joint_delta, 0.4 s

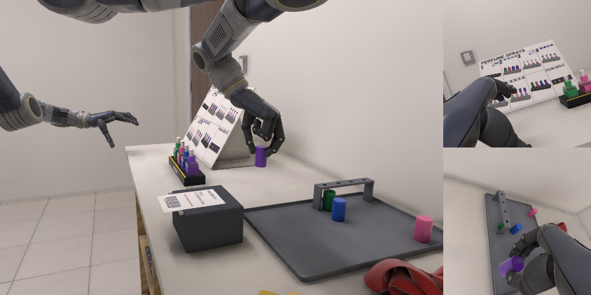R joints 71 91 -110 114 53 -95 131, 383 -396 984, 0 0 -100, 13 -99 0, 19, tips 15 30 124, 24 64 125, 6 64 125, -10 43 56, -22 42 51. L joints 16 43 25 35 65 -90 -84, 604 198 929, 16 -73 -66, -57 48 -66, 96, tips 15 12 123, 21 -106 124, 4 -106 125, -13 -107 122, -28 -104 102. Torso joints 655. Base. Camera -263 -584 1149, 89 39 -24, 41 -91 1

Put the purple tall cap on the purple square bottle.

R336487519518483488474485t501513496i499493498m500494497r500500500l501500500 L503502502484497503487500 T506 B500500500
